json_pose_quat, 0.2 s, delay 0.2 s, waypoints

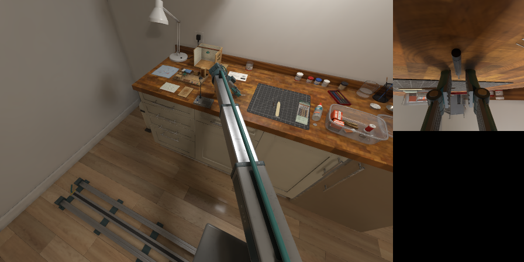R 958 323 20, 28 -66 -70, 92 38 0, 20. Camera 25 203 665, 59 27 -76, 42 -91 0
{"arm": {"position": [0.958, 0.323, 0.020], "rotation": [0.325, 0.513, 0.765, -0.216], "gripper": 0.020}}

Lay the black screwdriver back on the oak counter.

{"arm": {"position": [0.958, 0.323, 0.032], "rotation": [0.325, 0.514, 0.764, -0.216], "gripper": 0.022}}
